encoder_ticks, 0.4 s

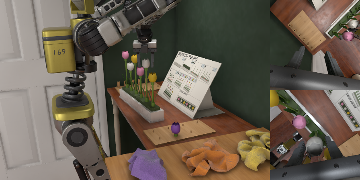R joints 117 2 -109 105 -72 59 30, 335 88 264, 7 15 -99, 91 -41 0, 52. L joints 111 80 -83 86 -84 114 -45, 381 488 393, 5 -7 -100, -81 -59 0, 52. Torso joints 447. Base. Camera -81 -1122 546, 27 91 -31, 96 -29 -4
3382,2071,808,3240,1234,2719,2385,52,3310,2963,1098,3031,1092,3343,1533,52,447,0,0,2048

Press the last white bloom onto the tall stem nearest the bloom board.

3422,2090,844,3230,1290,2761,2354,52,3309,2963,1098,3031,1092,3342,1533,52,448,0,0,2048
